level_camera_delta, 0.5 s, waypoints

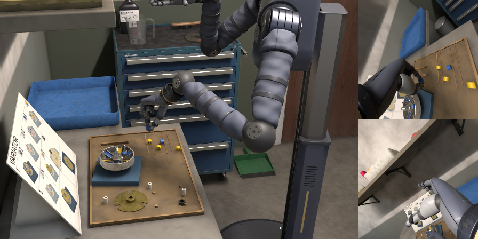R -36 350 1509, -32 11 -94, -94 -19 30, 96, tips 15 -12 123, 21 106 124, 4 106 125, -13 107 122, -28 104 102. L -102 750 1363, -30 94 -18, 64 6 -77, 2, tips 15 -35 124, 16 -59 125, 6 -45 63, -10 -43 56, -22 -42 51. Camera 1769, 0 47 88, 100 0 0

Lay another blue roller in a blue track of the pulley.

R500500500 L431476399510430494498t502488496i501510497m500500500r500500500l500500500
